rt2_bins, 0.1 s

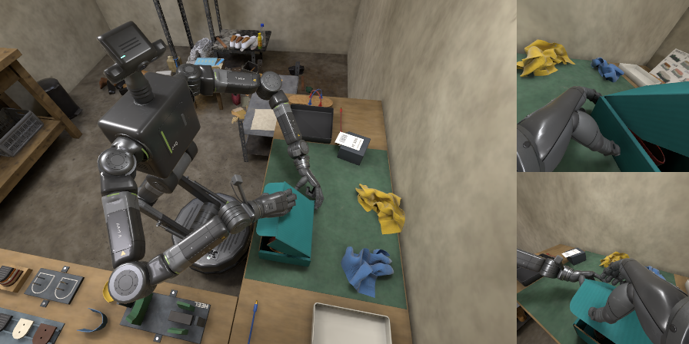R 471 -67 218, -8 66 -75, 92 34 20, 63, tips 16 8 124, 21 85 125, 4 86 126, -12 86 122, -27 88 109. L 556 25 54, -12 -84 -53, -99 14 0, 93, tips 15 7 124, 24 -100 125, 7 -101 125, -10 -40 66, -22 -39 60. Base. Camera 596 -494 981, -24 53 -81, 94 34 -5

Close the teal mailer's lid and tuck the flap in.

0 126 127 122 129 118 128 91 128 128 128 128 128 128 128 128 128 128 128 128 128 128 128 128 128 128 128 128 128 8 128 128 128 128 128 128 128 128 128 128 128 128 128 128 128 128 128 128
